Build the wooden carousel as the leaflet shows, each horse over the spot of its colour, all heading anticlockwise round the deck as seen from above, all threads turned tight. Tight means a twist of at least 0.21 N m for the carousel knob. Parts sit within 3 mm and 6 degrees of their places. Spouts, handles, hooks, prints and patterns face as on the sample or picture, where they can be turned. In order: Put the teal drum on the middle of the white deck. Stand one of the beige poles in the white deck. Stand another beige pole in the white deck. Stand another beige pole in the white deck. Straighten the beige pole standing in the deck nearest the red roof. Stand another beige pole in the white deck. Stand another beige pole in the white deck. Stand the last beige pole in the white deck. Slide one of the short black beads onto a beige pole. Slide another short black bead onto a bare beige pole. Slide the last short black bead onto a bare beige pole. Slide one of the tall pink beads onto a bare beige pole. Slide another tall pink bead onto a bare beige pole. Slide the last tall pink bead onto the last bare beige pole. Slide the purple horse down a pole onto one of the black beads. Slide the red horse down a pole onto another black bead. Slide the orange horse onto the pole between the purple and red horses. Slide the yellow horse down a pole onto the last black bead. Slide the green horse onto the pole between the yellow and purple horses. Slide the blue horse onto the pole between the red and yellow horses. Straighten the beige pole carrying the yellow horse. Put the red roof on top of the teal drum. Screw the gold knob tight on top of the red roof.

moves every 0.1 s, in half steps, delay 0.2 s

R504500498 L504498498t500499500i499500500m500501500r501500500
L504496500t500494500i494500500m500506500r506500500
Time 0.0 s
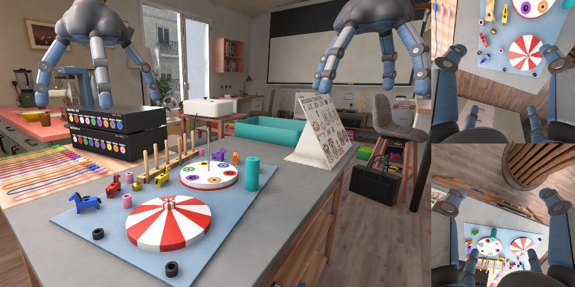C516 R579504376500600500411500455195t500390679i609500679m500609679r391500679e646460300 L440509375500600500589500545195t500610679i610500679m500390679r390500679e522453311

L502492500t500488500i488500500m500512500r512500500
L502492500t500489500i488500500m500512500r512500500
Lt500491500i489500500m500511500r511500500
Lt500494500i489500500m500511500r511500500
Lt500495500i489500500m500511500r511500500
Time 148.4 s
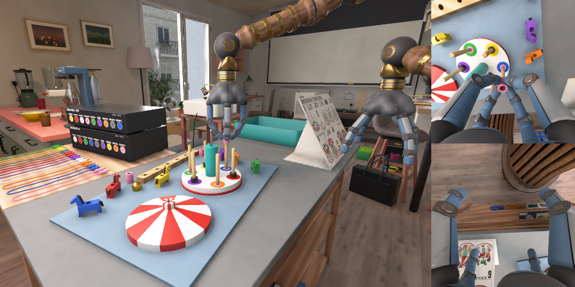C516 R630554419500600500400500498195t500390679i609500679m500609679r391500679e663512324 L510548439500600500499500600017t500518679i518500679m499481678r482500679e604433440

hold
hold
L502508498
L500520498
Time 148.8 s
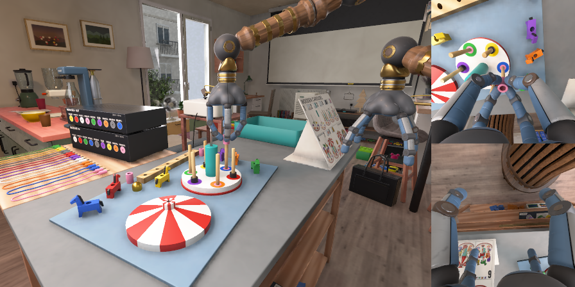C516 R630554419500600500400500498195t500390679i609500679m500609679r391500679e663512324 L510548439500600500499500600017t500518679i518501679m500481678r482500679e604434440

L500536498
L500546498
L500554498
L502558498
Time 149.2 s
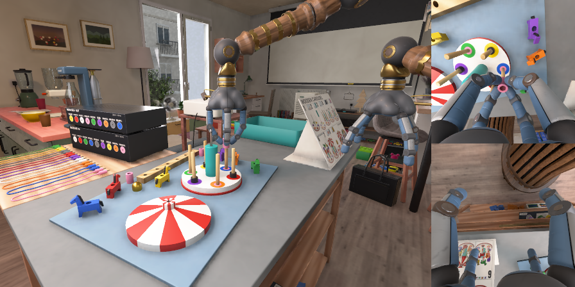C516 R630554419500600500400500498195t500390679i609500679m500609679r391500679e663512324 L510553439500600500499500600017t500518679i518501679m500481678r482500679e603437440

L504556498e488530492
L502548498
L502534498
L502520498
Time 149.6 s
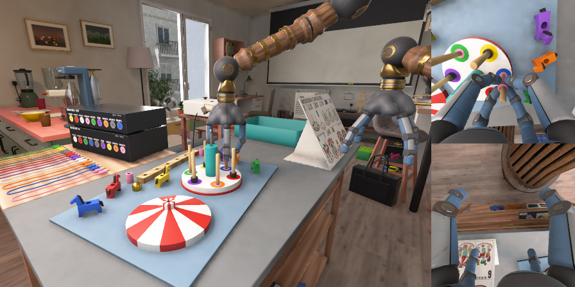C516 R630554419500600500400500498195t500390679i609500679m500609679r391500679e663512324 L510566439500600500500500600017t500518679i518501679m500481678r482500679e600444438

hold
L502500498
Li484499491m501512494r516503491
hold
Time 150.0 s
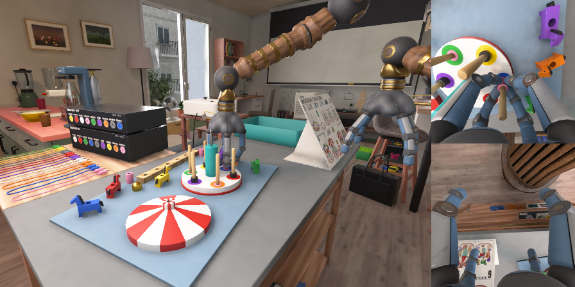C516 R630554419500600500400500498195t500390679i609500679m500609679r391500679e663512324 L510571439500600500499500600017t500518679i518501679m500481678r482500679e599448437

Lt500492496i488499494m501509496r512502494
Lt500497499i496500498m500503499r504501498
Lt500501500i501500500m500499500r499500500
Lt500501500i501500500r499500500
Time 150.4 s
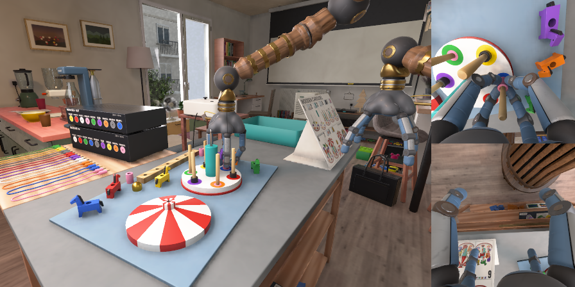C516 R630554419500600500400500498195t500390679i609500679m500609679r391500679e663512324 L510571439500600500499500600017t500518679i518501679m500481678r482500679e599448437

Lt500502499i502500499m500498499r499500499
Lt500502499i502500499m500498499r498500499
Lt500506500i507500500m501494500r494500500
Lm501494501r493500500
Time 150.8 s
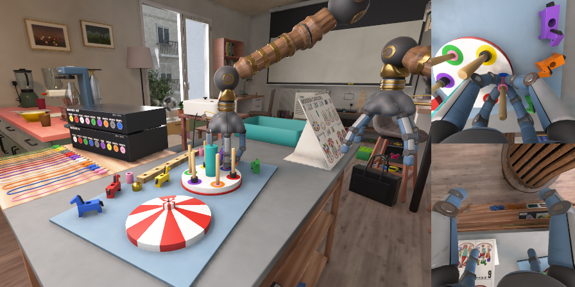C516 R630554419500600500400500498195t500390679i609500679m500609679r391500679e663512324 L510571439500600500499500600021t500520679i520501679m499479679r480500680e599448437

Lm500496501r495500500
hold
Li500499500
L502494498
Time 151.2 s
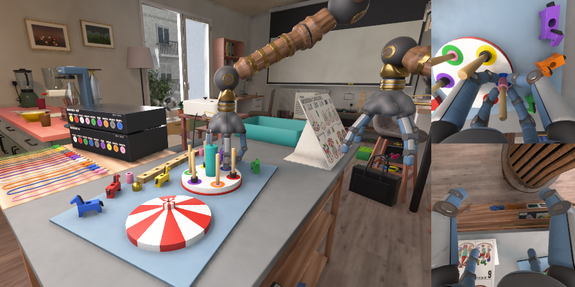C516 R630554419500600500400500498195t500390679i609500679m500609679r391500679e663512324 L510571439500600500499500600032t500526679i526501679m500474679r474500679e599448437

L504486496
L504472496
L502456498
L502432498
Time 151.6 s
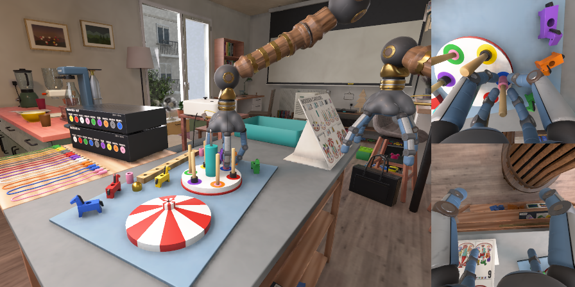C516 R630554419500600500400500498195t500390679i609500679m500609679r391500679e663512324 L510570439500600500500500600032t500526679i526500679m500474679r473500679e600447437

L502414498e515448513
L502406500e513440516
L498404498
L484408493498496500500
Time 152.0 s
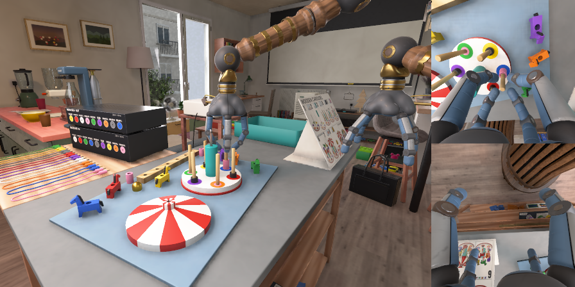C516 R630554419500600500400500498195t500390679i609500679m500609679r391500679e663512324 L510557439500600501499499600032t500526679i526500679m500474679r473500679e603439439

L466414489498492500500
L437442484500484500500
L415472481500478498500e413488521
L401500478498476498500e397504518
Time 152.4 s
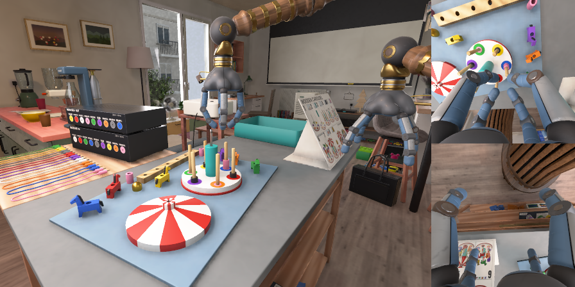C516 R630554419500600500400500498195t500390679i609500679m500609679r391500679e663512324 L506537438499600500497500600032t500526679i526500679m500474679r473500679e603428442

L397514478500476500500e394516510
L399520478500476502500e396522502
L401518478500476502500e398522496
L403520478502476502500e400518492
